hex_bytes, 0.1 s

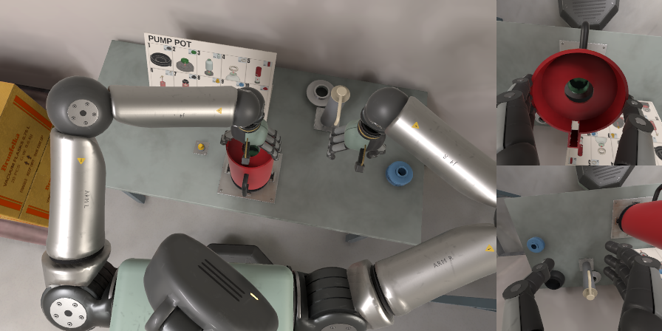R 274 893 319, 0 100 0, -98 0 19, 79, tips 0 -49 145, 23 48 147, 0 47 146, -23 47 147. L 10 941 353, 4 100 -2, -98 4 17, 126, tips 0 76 144, 23 -74 146, 0 -78 145, -23 -74 146. Base. Camera 1225, 0 95 30, 100 0 0

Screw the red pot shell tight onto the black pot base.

80080080080080080060F80080080080080080080080080080080080080080C83A8008008000AC800800800800800800800800800800800800800800800
